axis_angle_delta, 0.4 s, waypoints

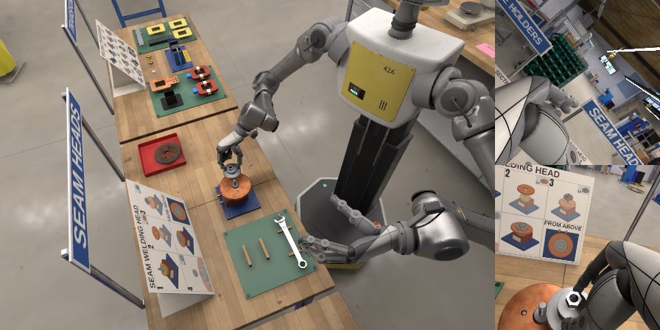R 556 -260 159, 21 31 -93, 82 -57 0, 23, tips 14 21 134, 17 72 135, 7 48 67, -11 46 60. L 648 224 534, 16 -99 -4, -98 -17 6, 104, tips 9 10 133, 25 -112 135, 7 -113 135, -11 -113 131. Base. Camera 927 370 1121, -35 -49 -80, -75 65 -7

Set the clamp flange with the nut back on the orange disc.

right position: 1.3 3.4 0.1; rotation: 0.82 -0.07 0.57 0.2; gripper: 0.8; thumb: 0.1 2.3 -0.5; index: 0.3 -2.3 -0.7; middle: 0.0 0.0 0.1; ring: 0.0 -0.1 0.1
left position: 0.0 0.0 0.0; rotation: 0.06 -1.00 -0.01 0.1
base: 0.0 0.0 0.0
